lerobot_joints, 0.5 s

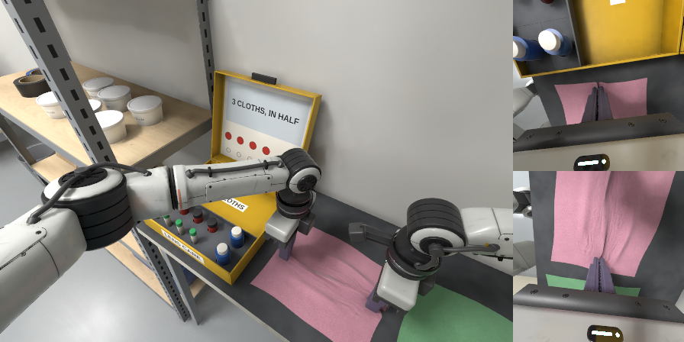R joints 89 53 -114 119 -104 69 10, 370 -224 13, 0 0 -100, 86 -52 0, 2. L joints 74 0 -90 67 75 -84 -53, 474 -48 13, -1 0 -100, 85 -52 -1, 2. Torso joints 373. Base. Head 3 41. Camera 153 5 550, 75 4 -66, 5 -100 0
{"right_j1.pos": 88.8, "right_j2.pos": 52.8, "right_j3.pos": -114.1, "right_j4.pos": 119.1, "right_j5.pos": -103.6, "right_j6.pos": 68.5, "right_j7.pos": 10.1, "right_grip.pos": 2, "left_j1.pos": 73.8, "left_j2.pos": -0.4, "left_j3.pos": -90.4, "left_j4.pos": 66.9, "left_j5.pos": 75.4, "left_j6.pos": -83.9, "left_j7.pos": -53.1, "left_grip.pos": 2, "t1.pos": 372.8, "forward.pos": 0.0, "left.pos": 0.0, "turn_left.pos": 0.0, "pan.pos": 2.9, "tilt.pos": 41.3}

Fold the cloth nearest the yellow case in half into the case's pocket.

{"right_j1.pos": 89.6, "right_j2.pos": 53.2, "right_j3.pos": -113.6, "right_j4.pos": 119.9, "right_j5.pos": -102.8, "right_j6.pos": 69.5, "right_j7.pos": 10.2, "right_grip.pos": 2, "left_j1.pos": 74.2, "left_j2.pos": 0.0, "left_j3.pos": -89.8, "left_j4.pos": 67.6, "left_j5.pos": 75.4, "left_j6.pos": -84.4, "left_j7.pos": -53.0, "left_grip.pos": 3, "t1.pos": 372.6, "forward.pos": 0.0, "left.pos": 0.1, "turn_left.pos": 0.0, "pan.pos": 2.9, "tilt.pos": 41.3}
